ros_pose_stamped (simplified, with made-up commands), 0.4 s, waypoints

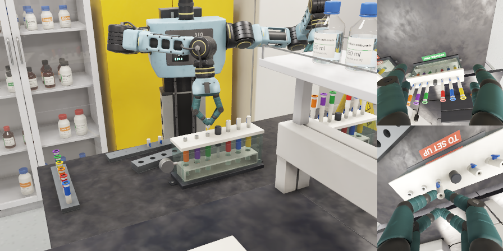R 576 -31 200, 17 2 -98, 14 99 5, 5, tips 19 -10 129, 19 12 130, -19 5 127, -19 -4 127. L 340 462 293, 26 0 -97, 0 100 0, 112, tips 19 66 131, 19 -66 131, -19 -66 131, -19 66 131. Base. Camera 1608 -273 615, -91 16 -38, 18 98 -3
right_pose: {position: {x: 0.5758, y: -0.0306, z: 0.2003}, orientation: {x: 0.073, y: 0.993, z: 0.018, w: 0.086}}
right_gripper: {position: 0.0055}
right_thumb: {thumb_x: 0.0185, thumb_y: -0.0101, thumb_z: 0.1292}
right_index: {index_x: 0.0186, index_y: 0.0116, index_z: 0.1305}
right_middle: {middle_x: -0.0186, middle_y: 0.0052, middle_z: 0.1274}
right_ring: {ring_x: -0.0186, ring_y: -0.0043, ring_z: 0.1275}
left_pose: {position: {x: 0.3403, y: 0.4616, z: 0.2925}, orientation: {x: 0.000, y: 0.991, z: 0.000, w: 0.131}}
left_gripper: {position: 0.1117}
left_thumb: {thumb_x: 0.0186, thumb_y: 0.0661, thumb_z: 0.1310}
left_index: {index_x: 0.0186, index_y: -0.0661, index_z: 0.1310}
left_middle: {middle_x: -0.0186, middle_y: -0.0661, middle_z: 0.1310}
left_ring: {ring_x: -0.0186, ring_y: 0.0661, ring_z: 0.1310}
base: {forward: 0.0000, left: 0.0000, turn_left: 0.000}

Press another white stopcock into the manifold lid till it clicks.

right_pose: {position: {x: 0.5745, y: -0.0323, z: 0.1945}, orientation: {x: 0.074, y: 0.993, z: 0.026, w: 0.090}}
right_gripper: {position: 0.0000}
right_thumb: {thumb_x: 0.0185, thumb_y: 0.0120, thumb_z: 0.1171}
right_index: {index_x: 0.0186, index_y: -0.0273, index_z: 0.1005}
right_middle: {middle_x: -0.0186, middle_y: -0.0248, middle_z: 0.1054}
right_ring: {ring_x: -0.0186, ring_y: 0.0257, ring_z: 0.1045}
left_pose: {position: {x: 0.3405, y: 0.4619, z: 0.2923}, orientation: {x: 0.000, y: 0.991, z: 0.000, w: 0.131}}
base: {forward: -0.0002, left: -0.0001, turn_left: 0.000}
